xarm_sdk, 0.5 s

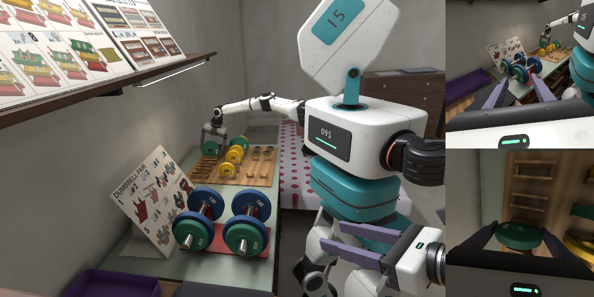R 364 -793 64, 26 -16 -95, -81 50 -30, 119. L 325 285 285, 36 -88 -30, -93 -38 0, 64. Base. Camera 638 640 695, -22 -89 -40, -96 28 -10
right.set_servo_cartesian([363.5, -792.5, 64.2, -162.4, -0.1, -121.5])
right.set_gripper_position(792)
left.set_servo_cartesian([324.7, 285.0, 284.8, 179.6, -72.3, -67.3])
left.set_gripper_position(424)
base.move(0.0, 0.0, 0.0)

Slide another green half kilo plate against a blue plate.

right.set_servo_cartesian([368.1, -772.9, 127.5, -163.1, 0.2, -121.4])
right.set_gripper_position(691)
left.set_servo_cartesian([324.8, 285.1, 284.8, 179.6, -72.3, -67.3])
